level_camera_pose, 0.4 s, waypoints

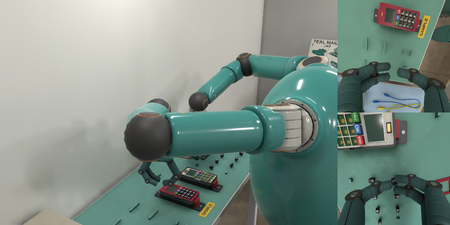R 96 716 1237, -1 100 -1, -85 0 53, 2, tips 0 -11 130, 12 11 132, -12 6 130. L -37 614 912, 1 100 0, 92 -1 -38, 12, tips 0 15 130, 12 -14 130, -12 -14 130. Base. Camera 1555, -1 39 92, 100 2 0
R524679559499600499415500553002t500500500i500500500m500500500 L491654478501600500592499462012t500500500i500500500m500500500 B500500500

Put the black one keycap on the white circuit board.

R524674536500600499419500558001t500502498i500497498 L491654478501600500592499462011t500501500i500499500m500501500
